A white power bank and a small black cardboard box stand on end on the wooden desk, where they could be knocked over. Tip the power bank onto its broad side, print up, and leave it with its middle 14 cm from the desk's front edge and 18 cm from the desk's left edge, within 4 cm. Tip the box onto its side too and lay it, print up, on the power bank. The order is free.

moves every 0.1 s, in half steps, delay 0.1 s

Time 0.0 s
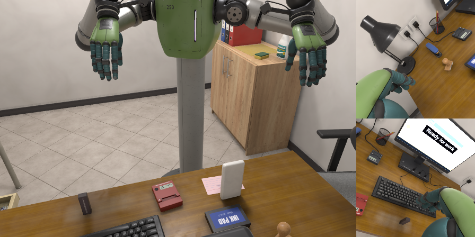C530 R453557426500600501504501400096t515488623i521606624m504606625r487607622l472604602e407553507 L583565424501600500496500600096t515512623i521394624m504394625r487393622l472396602e638553502

hold
Rm500498500
Ri498500500m500481499r500489501l500498501
Ri496500500m500456485r500458494l502476507
Ri495500500m502444462r502436467l506446496
Rm502458456r503448447l507438468
Ri498500500m502481468r502475456l504461454
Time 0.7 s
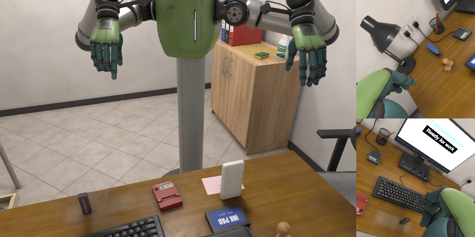C530 R453557426500600501504501400076t515488623i517605624m505553600r488551604l476564606e407553507 L583565424501600500496500600096t515512623i521394624m504394625r487393622l472396602e638553502

Rl502488462
Rm500499493
Ri499499500m500500495r500501495l501501494
R498508496499498502500t500506501i499494501
R495520490497496505500t500511501i500489501l500500499
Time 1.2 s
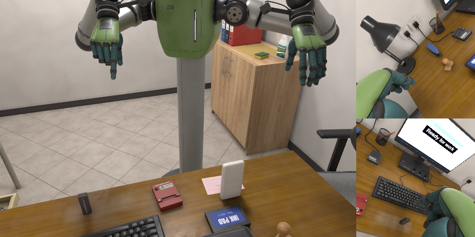C530 R453557425500600501504501400071t515488623i515604624m506543575r490540568l479539560e407553507 L583565424501600500496500600096t515512623i521394624m504394625r487393622l472396602e638553502

R489540479494494510500t500512501i500486501
R485556470492492516500t500512500i500494500
R482572464489490522500t500506500i500494500
R479582457487488522500t500502500i500498500
R477588456484488523500t500509500i500488500m500500499r500500498l500500499
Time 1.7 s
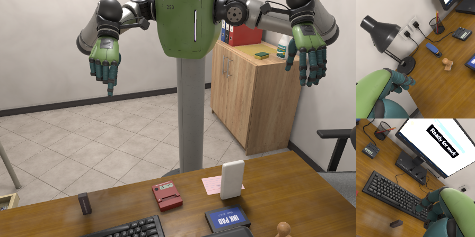C530 R448574417484598492513494401048t515503624i515589625m506544574r490540567l479539560e407560509 L583565424501600500496500600096t515512623i521394624m504394625r487393622l472396602e638553502

R477588456484490523500t500502500i500499500m501500500r500500499l501500500
R477588456482490522500
R476588455482488522500m500500501r500500501l500500501
R476590455482490522500e507530511
R477590456480492521500
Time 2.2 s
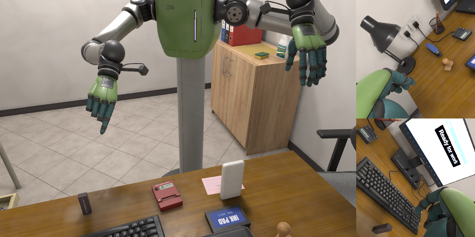C530 R441597404466591475526483405045t515506624i515588625m506544574r490540566l479539560e408569512 L583565424501600500496500600096t515512623i521394624m504394625r487393622l472396602e638553502

R476592458481492519500
R477590460481492519500
R477586465482492517500
R479576469485494514500
R484560476488496509500
